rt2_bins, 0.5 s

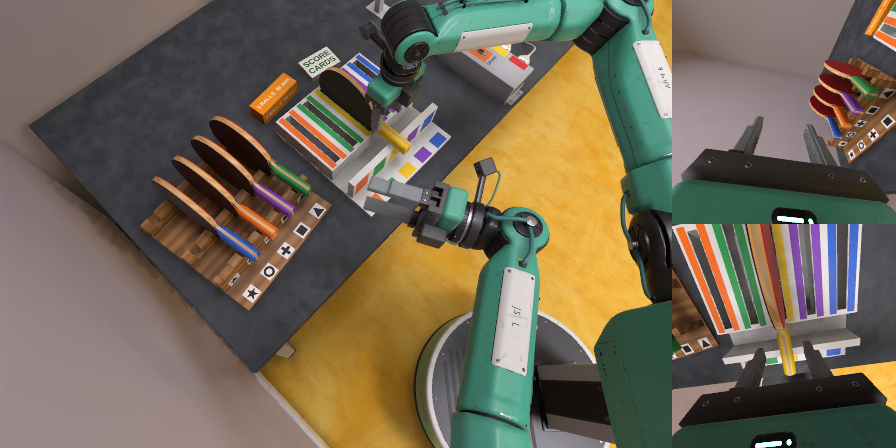R 466 -575 140, 2 1 -100, -71 -71 -2, 55. L 521 -328 289, 94 -33 0, 0 -1 -100, 60. Camera 594 -85 828, -3 -35 -94, -100 2 2

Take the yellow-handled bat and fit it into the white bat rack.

0 127 127 184 128 128 128 127 128 128 128 128 128 128 115
